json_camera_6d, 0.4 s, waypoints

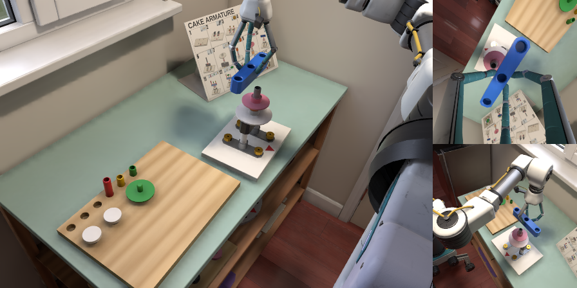R 92 -222 1026, -6 73 68, -86 -39 34, 33, tips 0 -29 199, 16 12 197, -16 12 198. Base. Camera 830, 7 -73 -69
{"arm": {"position": [0.092, -0.222, 1.026], "rotation": [-0.510, 0.564, -0.649, -0.858, -0.387, 0.337], "gripper": 0.033, "thumb": [0.000, -0.029, 0.199], "index": [0.016, 0.012, 0.197], "middle": [-0.016, 0.012, 0.198]}, "base": [0.000, 0.000, 0.000]}

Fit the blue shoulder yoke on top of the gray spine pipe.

{"arm": {"position": [0.095, -0.216, 1.033], "rotation": [-0.511, 0.566, -0.647, -0.858, -0.387, 0.338], "gripper": 0.019, "thumb": [0.000, -0.016, 0.196], "index": [0.013, 0.004, 0.195], "middle": [-0.013, 0.003, 0.195]}, "base": [0.000, 0.000, 0.000]}
